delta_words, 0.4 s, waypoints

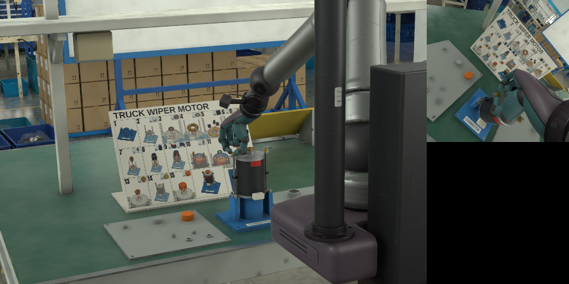R 38 482 1782, 1 100 1, -58 0 81, 6, tips 18 32 107, 18 62 108, 7 44 73, -10 41 65, -21 39 59. Base. Camera 662, -1 24 97, 100 3 0

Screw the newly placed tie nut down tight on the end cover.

R up 2 away 2 ccw 35 tipleft 1 close 1t500500500i500500500m500500500r500500501l500500501 B500500500
